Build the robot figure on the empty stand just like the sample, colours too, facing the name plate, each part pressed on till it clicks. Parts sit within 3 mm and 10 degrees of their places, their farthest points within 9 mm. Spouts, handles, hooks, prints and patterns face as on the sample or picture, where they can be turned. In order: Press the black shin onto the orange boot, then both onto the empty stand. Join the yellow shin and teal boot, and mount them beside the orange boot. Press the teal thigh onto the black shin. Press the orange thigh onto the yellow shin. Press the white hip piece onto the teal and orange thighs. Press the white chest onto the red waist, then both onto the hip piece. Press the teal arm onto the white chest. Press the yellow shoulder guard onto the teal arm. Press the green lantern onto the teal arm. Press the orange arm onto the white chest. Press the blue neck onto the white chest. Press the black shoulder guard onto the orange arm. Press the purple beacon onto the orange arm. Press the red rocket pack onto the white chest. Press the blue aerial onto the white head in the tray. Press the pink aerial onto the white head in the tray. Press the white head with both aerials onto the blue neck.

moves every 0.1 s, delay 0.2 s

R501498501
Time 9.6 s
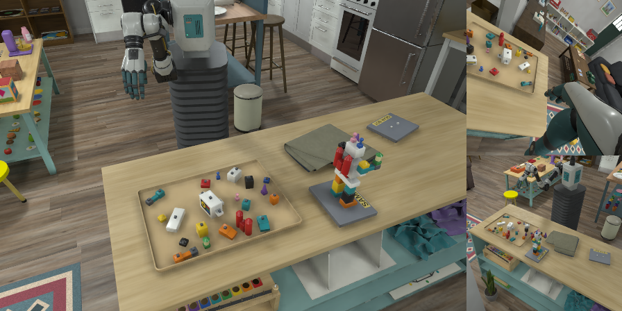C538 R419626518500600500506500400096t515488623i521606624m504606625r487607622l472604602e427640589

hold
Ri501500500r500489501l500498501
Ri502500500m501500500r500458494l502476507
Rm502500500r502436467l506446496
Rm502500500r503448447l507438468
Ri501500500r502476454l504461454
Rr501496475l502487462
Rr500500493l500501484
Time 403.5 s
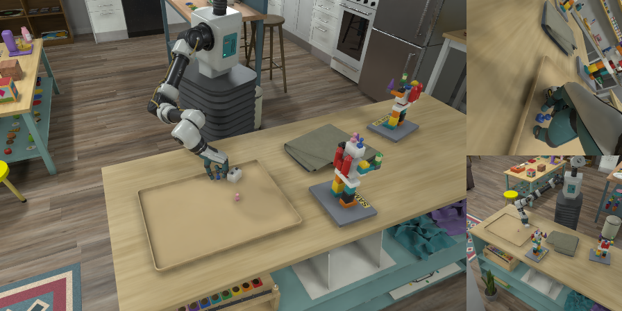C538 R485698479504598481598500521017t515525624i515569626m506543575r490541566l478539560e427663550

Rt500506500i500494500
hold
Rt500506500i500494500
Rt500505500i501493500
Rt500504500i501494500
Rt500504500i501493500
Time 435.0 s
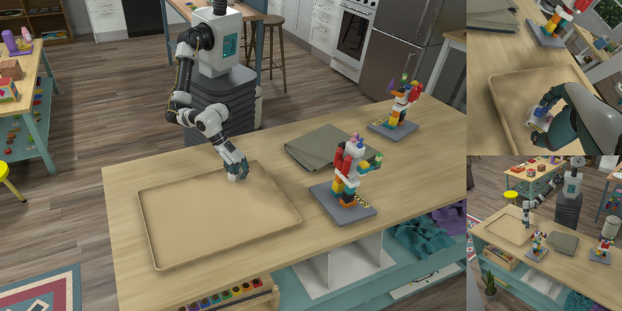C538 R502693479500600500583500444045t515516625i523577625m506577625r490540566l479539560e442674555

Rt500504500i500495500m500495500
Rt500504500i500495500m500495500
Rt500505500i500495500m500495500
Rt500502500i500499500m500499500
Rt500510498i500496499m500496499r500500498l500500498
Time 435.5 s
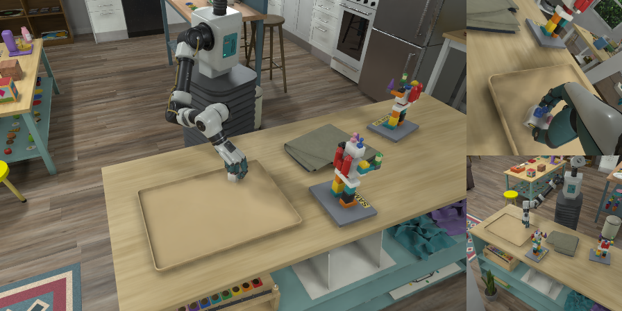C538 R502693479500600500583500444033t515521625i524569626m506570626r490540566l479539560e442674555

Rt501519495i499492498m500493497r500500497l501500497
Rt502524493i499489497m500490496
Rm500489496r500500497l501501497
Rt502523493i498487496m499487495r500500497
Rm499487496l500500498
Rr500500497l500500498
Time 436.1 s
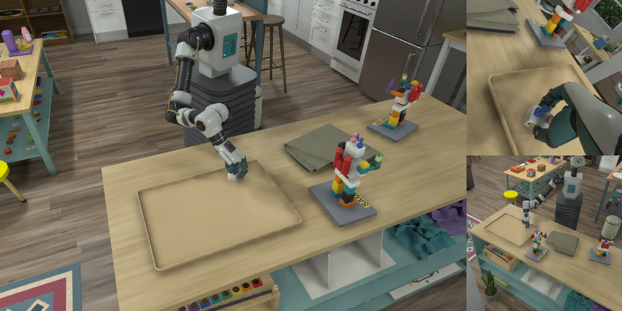C538 R502693479500600500583500444030t515524624i524569625m506569625r490540562l479540556e442674555

hold
Rt502524493i499488497m500489496r500500497l500501498
hold
Rr500501498l500501498
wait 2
R500489501r499501499l500501499
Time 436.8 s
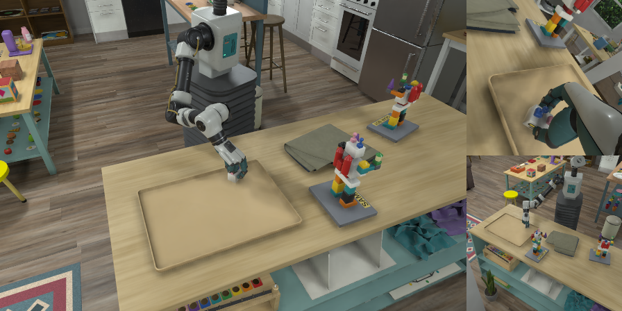C538 R502693479500600500583500444030t515523624i523569625m506569625r491541558l479541552e442674555

R500479501
R500466502499501500500
R501457503499503501500r500501499
R502448503500508501500
R502445504500513501500
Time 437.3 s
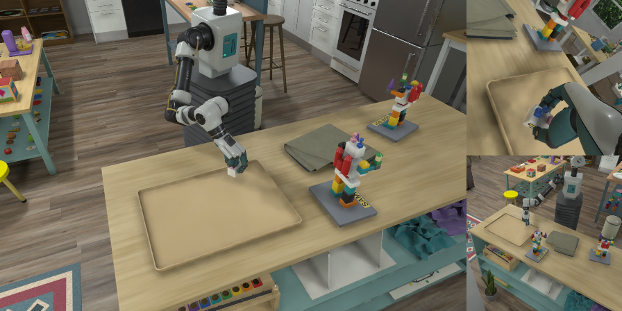C538 R502682479500600499582500443030t515523624i523569625m506569625r490542557l478542551e443670552

R502448506500516501500
R501455507500516500500
R500466506500513499500
R499476505500510499500
R499486504
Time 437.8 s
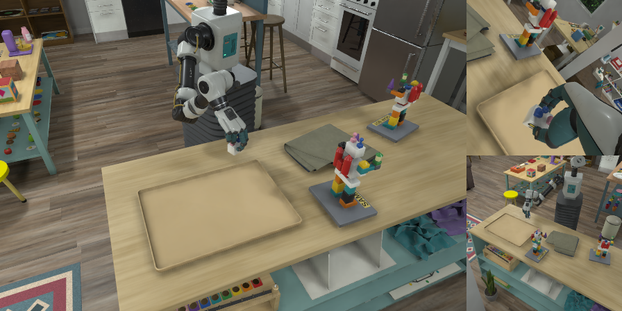C538 R502659481499600500566500425030t515523624i523569625m506569625r490542556l478542551e452665546

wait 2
R500498501
hold
B502502503
B506509512
B512520525
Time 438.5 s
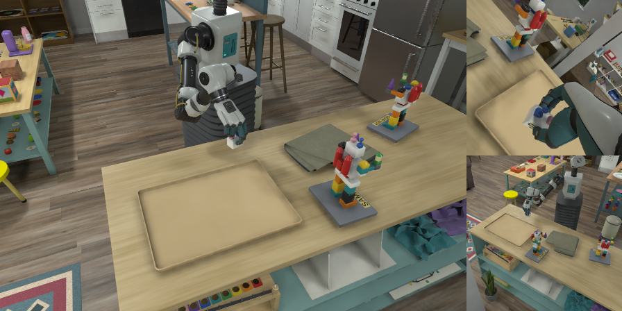C538 R502656482500600500562500422030t515523624i523569625m506569625r490542556l478542551e455664545

B519531539
B524540550
B528547559
B531552565
B532555568
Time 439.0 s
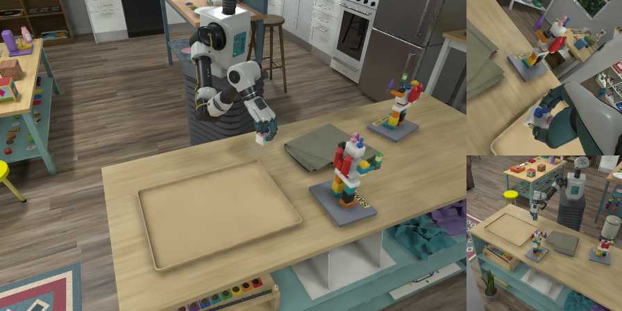C538 R541656490500600500572500431030t515523624i523569625m506569625r490542556l478542551e492665547

B531555569
B531554569
B529550563
B526545556
B522537547
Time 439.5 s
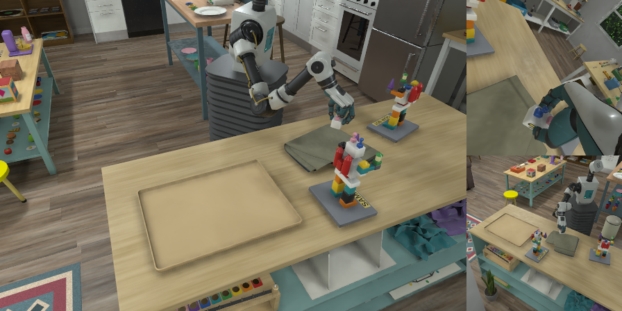C538 R613656519500600500587500451030t515523624i523569625m506569625r490542556l478542551e549664561

B517527536
B510517522
B504507509
hold
hold
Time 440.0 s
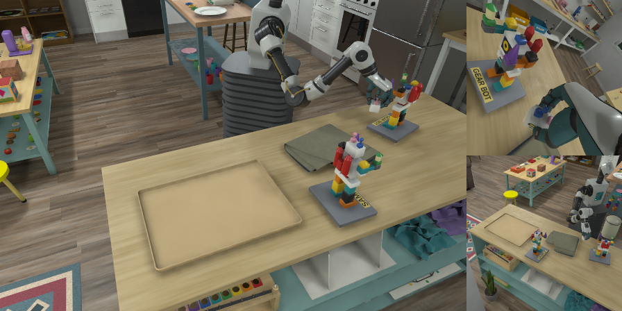C538 R648656542499600499593500464030t515523624i523569625m506569625r490542556l478542551e573664572

hold
hold
hold
hold
hold
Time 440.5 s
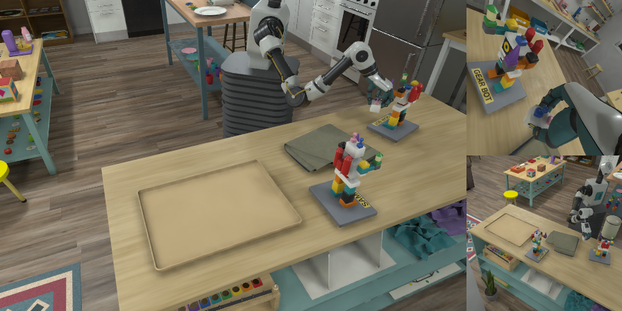C538 R647656541500600500593500464030t515523624i523569625m506569625r490542556l478542551e574665573

hold
R499489501
R501479501500501500500
R509469498501504499500
R519465495503508498500
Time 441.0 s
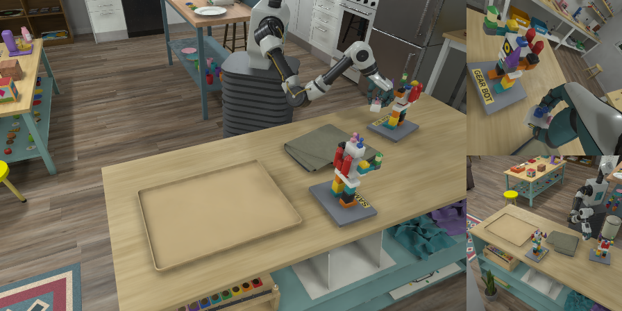C538 R647654541500600500593500464030t515523624i523569625m506569625r490542556l478542551e576663572

R531462494504513497500
R539463497505516497500
R543464506504517498500
R544465516503516500500
R542466526500516502500
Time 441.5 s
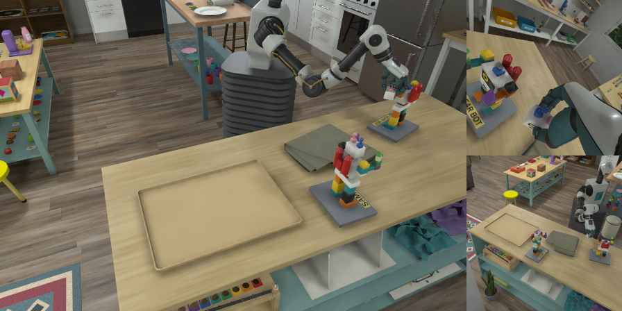C538 R661638539504600506584500446030t515523624i523569625m506569625r490542556l478542551e599647581

R539470534498516503500
R535475542495516504500
R531482545493515503500
R521502535493511502500
R511521521496506501500
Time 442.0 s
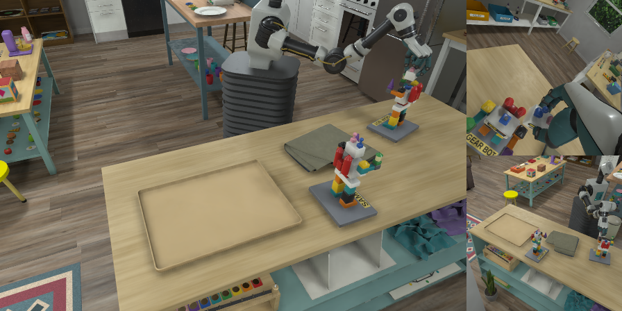C538 R681624554501600504567502425030t515523624i523569625m506569625r490542556l478542551e618629603

R502529507498503501500
R500522502
R499512501500500500500
hold
hold
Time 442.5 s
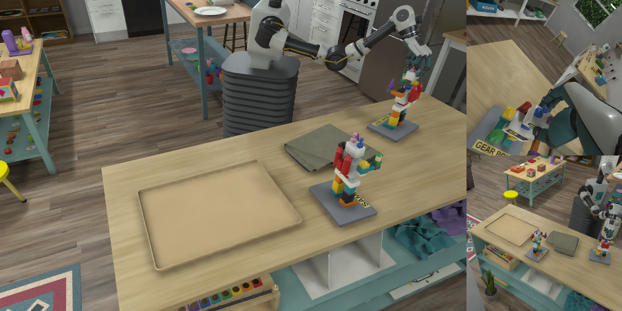C538 R685633561499600499560499420030t515523624i523569625m506569625r490542556l478542551e618637610

hold
hold
R499501501t504533488i499484495m499484493r500501500
R498503501t504535488i498483495m499483493
R498503501t504535487i498482495
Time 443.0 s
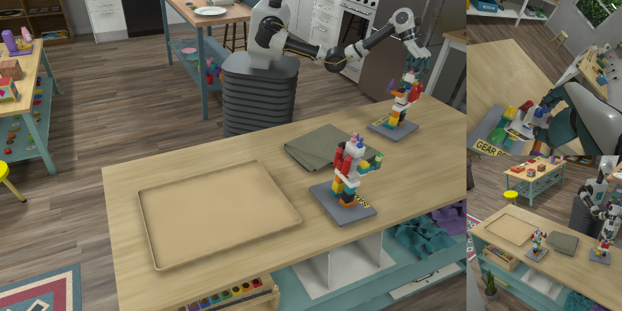C538 R685634561499600499560499420030t516524624i524569625m506569625r490543556l478542551e618637610

R499501501m500483493
R499502502
R499504502
R499504502
R499503501
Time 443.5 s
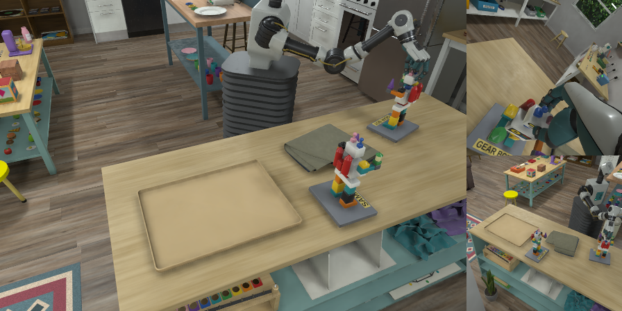C538 R685636561499600499560499420030t516524624i524568625m506569625r490543556l478542551e617639610

R499503501
R499504501
hold
hold
hold
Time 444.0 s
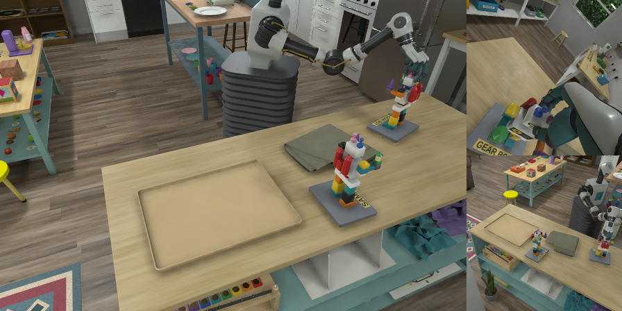C538 R685638561500600498560499420030t516524624i524569625m506569625r490543556l478542551e617641610

R500506502
R500509502
R499512502
R499514501
R500514501
R500514501
hold
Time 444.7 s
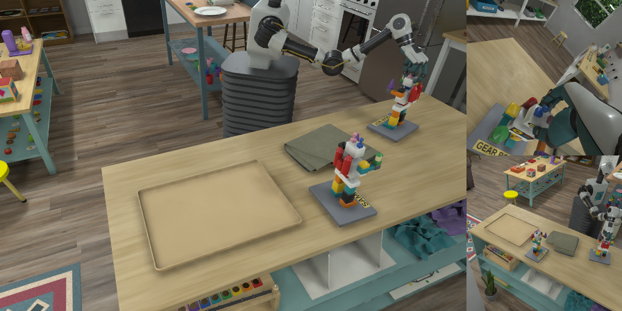C538 R685639561501600498560498420030t516524624i524568625m506568625r490543556l478542551e617642610

hold
hold
R500506502t503532489i498484495m499485495
R500502502t502530490i498485496m499486495
R500500502t502528491i498486496m499487495
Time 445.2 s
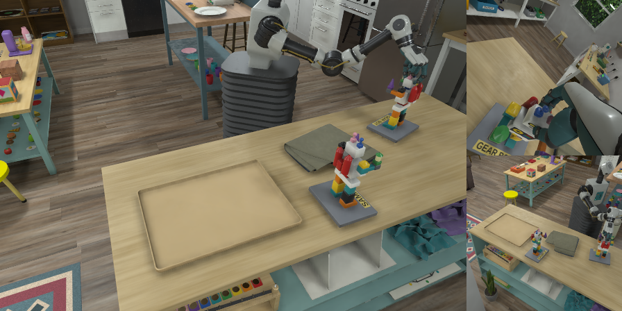C538 R685639561500600499560499420030t516524624i524569625m506569625r490543556l478542551e616642610

R499498502t502527491m500487495
R499497502t502526492i499487496
R499496502m500488496
Rt502525493
hold
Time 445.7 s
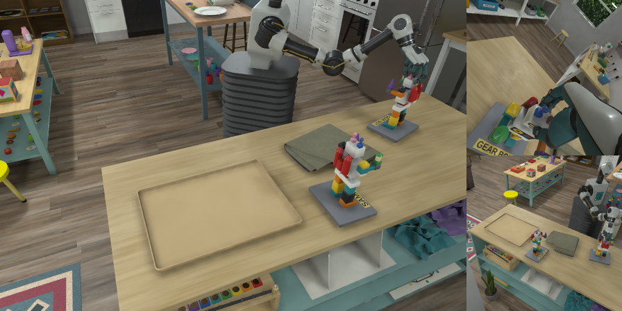C538 R685639561499600499560500420030t516523624i524569625m507569625r490543556l478542551e617641610

hold
Rt501513497i499494499m500494498
Rt500501500i500501500m500500501
Rt500498500i500502500m500502500
Rt500496500i500504500m500504500
Rt500491499i500510500m500510499r500499502l500499501
Rt500482499i500519500m500519499r500500504l500500503
Rt500486500i500515500m500515500r500499505l500499503
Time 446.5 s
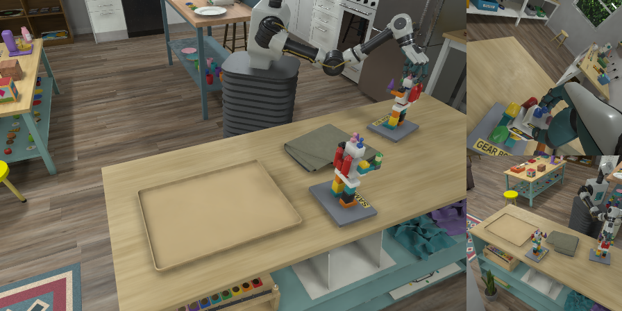C538 R685638561500600499560499420037t516520625i524572625m507572626r490543556l478542551e617641610

R499499501r500499503l501498506
Rt500498500r500497504
Rr500498504
Rl500500502
Rr500500502l500500502
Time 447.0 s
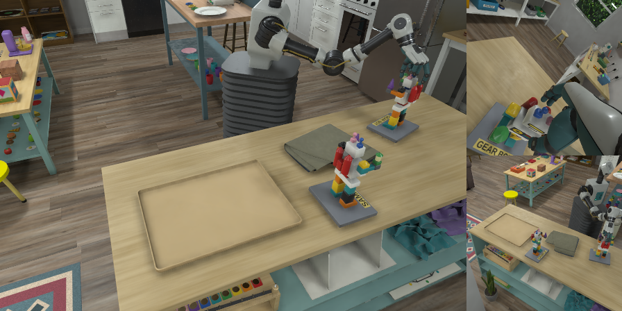C538 R685639561499600499560499420069t516505624i524588626m507588626r490540562l479539558e617641610

R499494502r500500502
R499485502
R499472502
R500460501
R499450502
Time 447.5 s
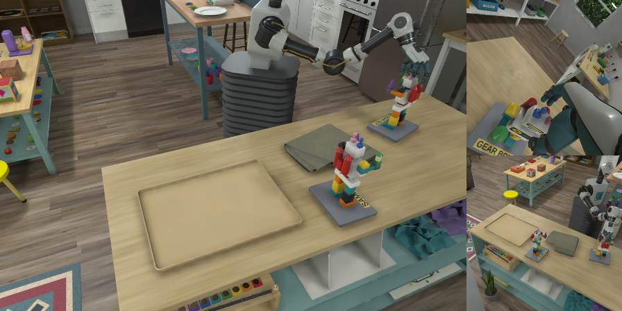C538 R685635561499600499560499420068t515505624i524588626m507588626r490540566l479539560e618638610

R496443503
R493442505
R490448506
R489456506
R490466505
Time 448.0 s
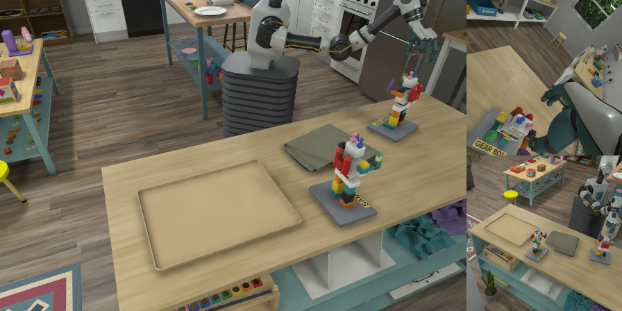C538 R683610562499600499560499420068t515505624i524588626m507588626r490540566l479539560e621617609

R493478504
hold
hold
hold
hold
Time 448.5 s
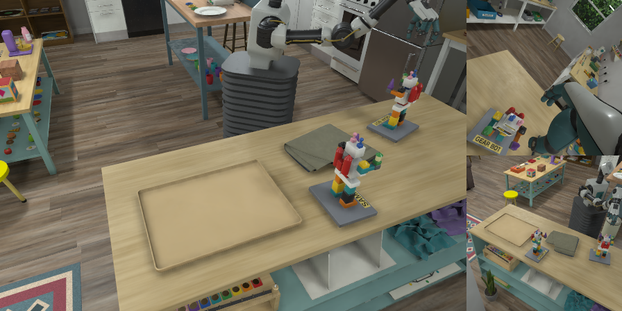C538 R680599563499600499560499420068t515505624i524588626m507588626r490540566l479539560e621610609

hold
R499498502
hold
hold
R499498502
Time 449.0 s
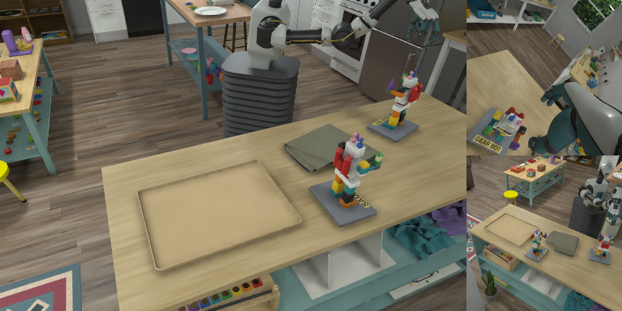C538 R680599563499600499560499420068t515505624i524588626m507588626r490540566l479539560e621610609

hold
hold
hold
hold
hold
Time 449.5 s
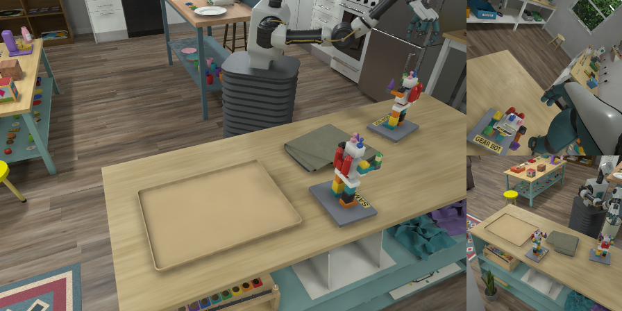C538 R680599563499600499560499420068t515505624i524588626m507588626r490540566l479539560e621610609

done
